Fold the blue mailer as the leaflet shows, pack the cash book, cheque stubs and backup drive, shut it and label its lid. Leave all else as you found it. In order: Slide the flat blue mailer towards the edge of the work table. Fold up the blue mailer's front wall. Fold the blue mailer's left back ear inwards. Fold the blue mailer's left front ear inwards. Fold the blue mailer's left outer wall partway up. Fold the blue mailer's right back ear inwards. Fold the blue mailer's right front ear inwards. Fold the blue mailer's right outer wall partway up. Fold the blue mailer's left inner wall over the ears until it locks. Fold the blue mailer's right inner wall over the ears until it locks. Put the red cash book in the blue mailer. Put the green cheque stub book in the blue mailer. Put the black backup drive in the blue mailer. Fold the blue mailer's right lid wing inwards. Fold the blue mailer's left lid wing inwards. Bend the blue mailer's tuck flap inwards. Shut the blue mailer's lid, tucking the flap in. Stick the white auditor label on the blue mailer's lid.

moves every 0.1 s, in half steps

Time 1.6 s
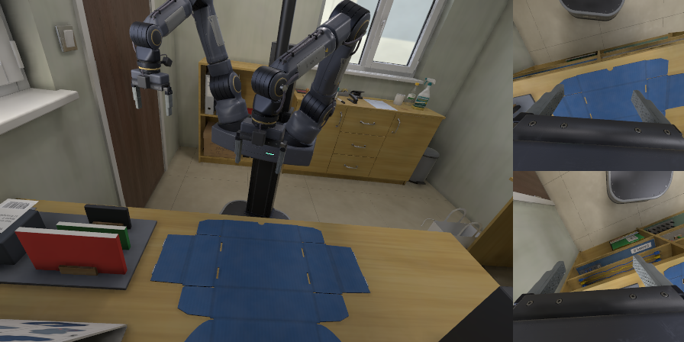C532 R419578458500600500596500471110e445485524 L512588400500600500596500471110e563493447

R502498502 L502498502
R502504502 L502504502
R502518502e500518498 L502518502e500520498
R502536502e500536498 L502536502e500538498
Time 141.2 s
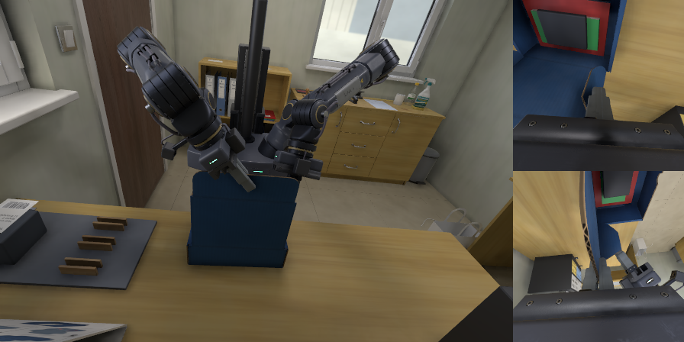C532 R507572353564577505496497600002e432525419 L530594365489588455599514504000e590513442

L445498471
L454498460
L468498463
L479496470
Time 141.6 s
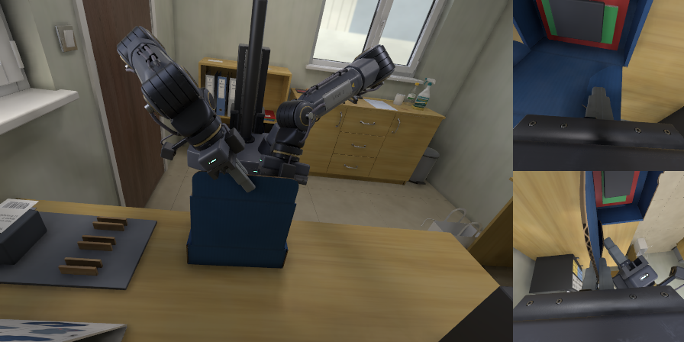C532 R507572352564577504496498600002e432525419 L522594357490589455599513504000e584516434

hold
L500498496
L509498513
L517496530
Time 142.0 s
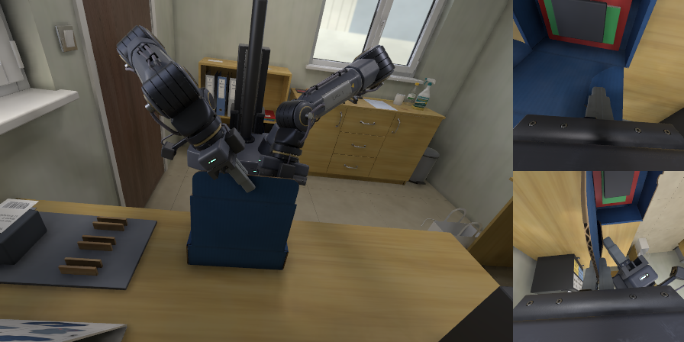C532 R507572352564577503497498600002e432524419 L522594358489589455599514503000e584517433

R503498506500498500500 L528486541
L535474545
L530454539e525476550
L523440532
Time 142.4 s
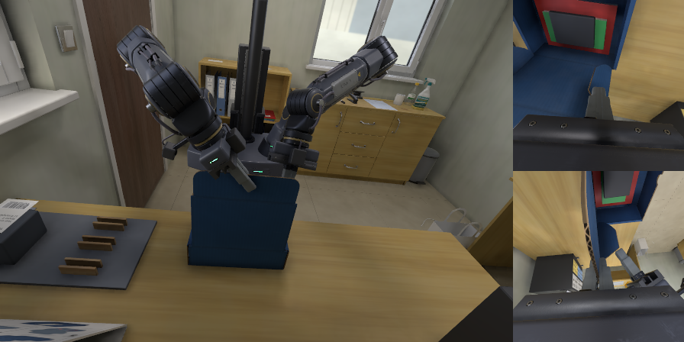C532 R507572352564577504496498600002e432524419 L528589366489588454599514503000e588511443

L519434526
L518440520502502502500
L523476492514506519500
L530518463526512536500
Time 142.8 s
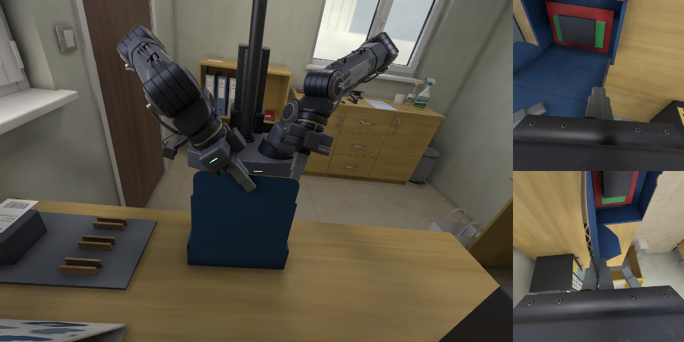C532 R507572353564577504497498600002e432524419 L533579367480590461597522502000e592509451

L535540448530514543500e570596433
L535540448533516545500e565614425
L533540448533516547500
L523542451529516545500
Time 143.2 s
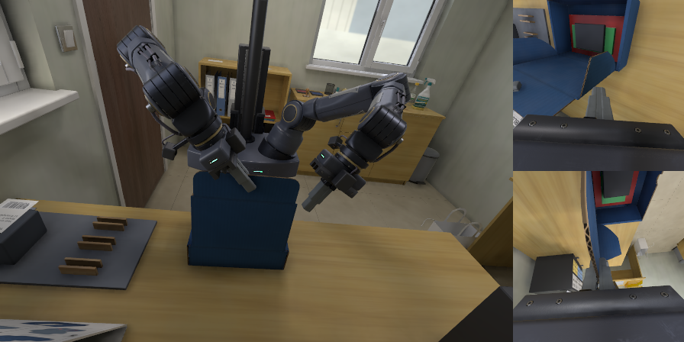C532 R507572352564577504496498600002e432524419 L540586357450585484586550500000e605531436

L500558456524518540500
L474568460518520536500
R498498502 L451576469509520531500
L439578476503518526500
